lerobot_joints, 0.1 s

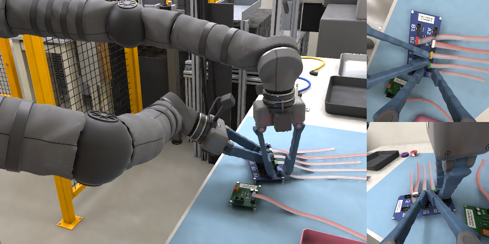R joints 72 -1 -102 73 37 -87 -56, 702 92 30, 88 -2 -48, -3 -100 1, 0. L joints 86 -4 -104 27 -108 90 -87, 720 47 30, 8 0 -100, 100 -3 8, 22. Camera 497 -659 505, 2 90 -44, 100 -4 -3
{"right_j1.pos": 72.1, "right_j2.pos": -0.6, "right_j3.pos": -101.7, "right_j4.pos": 73.2, "right_j5.pos": 36.8, "right_j6.pos": -87.3, "right_j7.pos": -55.7, "right_grip.pos": 0, "left_j1.pos": 85.9, "left_j2.pos": -3.6, "left_j3.pos": -104.4, "left_j4.pos": 27.4, "left_j5.pos": -108.4, "left_j6.pos": 90.4, "left_j7.pos": -87.2, "left_grip.pos": 18}

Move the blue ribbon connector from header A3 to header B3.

{"right_j1.pos": 71.3, "right_j2.pos": -0.8, "right_j3.pos": -102.3, "right_j4.pos": 72.1, "right_j5.pos": 36.8, "right_j6.pos": -85.5, "right_j7.pos": -55.8, "right_grip.pos": 0, "left_j1.pos": 85.3, "left_j2.pos": -5.4, "left_j3.pos": -104.3, "left_j4.pos": 23.4, "left_j5.pos": -107.9, "left_j6.pos": 91.3, "left_j7.pos": -90.2, "left_grip.pos": 0}
